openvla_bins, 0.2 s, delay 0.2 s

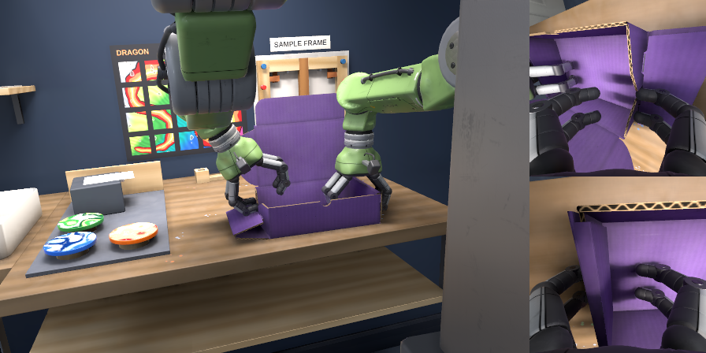R 202 80 885, 3 96 26, -98 8 -17, 45, tips 18 -30 130, 18 30 130, -18 31 130, -18 -30 131. L 8 49 850, 53 75 39, -82 57 2, 44, tips 18 30 131, 18 -30 131, -18 -31 131, -18 31 131. Base. Camera 320, -6 -96 -26

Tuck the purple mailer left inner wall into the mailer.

128 128 128 128 128 128 108 128 128 128 128 128 128 128 128 128 128 128 128 128 128 128 128 128 128 90 128 128 128 128 128 128 128 128 128 128 128 128 128 128 128
